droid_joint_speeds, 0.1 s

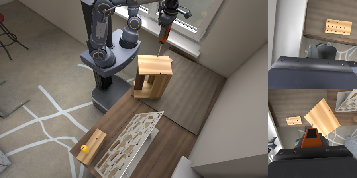R joints -49 26 -12 60 -11 105 33, 404 -17 479, 3 1 -100, 6 -100 -1, 42. L joints 33 -20 -10 135 -8 36 -36, 253 384 213, 34 2 -94, 8 -100 0, 0. Torso joints 590. Base. Camera 647 -676 970, -26 47 -84, 79 61 9

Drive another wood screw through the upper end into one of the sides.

[0.00, 0.00, 0.00, 0.00, 0.00, 0.00, 0.00, 0.71, 0.00, 0.00, 0.00, 0.00, 0.00, 0.00, 0.00, 1.00, 0.000, 0.000, 0.000, 0.00]
